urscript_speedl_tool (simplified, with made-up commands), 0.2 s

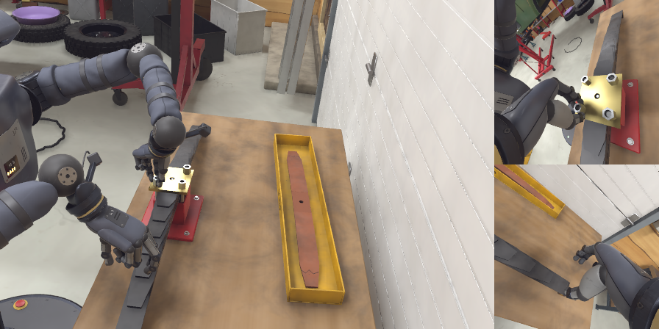R -169 691 715, 0 100 0, 99 0 -10, 61, tips 15 9 125, 24 85 126, 6 85 126, -10 40 66, -22 39 60. L -171 744 1080, 0 100 0, 54 0 -84, 14, tips 15 -31 125, 24 -61 126, 6 -59 125, -10 -43 56, -22 -42 51. Base. Camera 892, 5 53 85, 100 -8 0

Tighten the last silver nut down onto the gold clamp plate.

right: speedl(in_tool([0.000, 0.000, 0.000, 0.00, 0.00, 0.00]), a=5)
right: rq_move(92)
right: set_thumb([0.000, 0.000, 0.000])
right: set_index([0.000, 0.000, 0.000])
right: set_middle([0.000, 0.000, 0.000])
right: set_ring([0.000, 0.000, 0.000])
right: set_little([0.000, 0.000, 0.000])
left: speedl(in_tool([0.001, 0.001, -0.003, 0.00, 0.01, -0.63]), a=5)
left: rq_move(201)
left: set_thumb([-0.002, 0.020, 0.002])
left: set_index([-0.003, -0.016, 0.002])
left: set_middle([0.000, -0.019, 0.002])
left: set_ring([0.000, 0.000, 0.000])
left: set_little([0.000, 0.000, 0.000])
set_base([0.000, 0.000, 0.00])
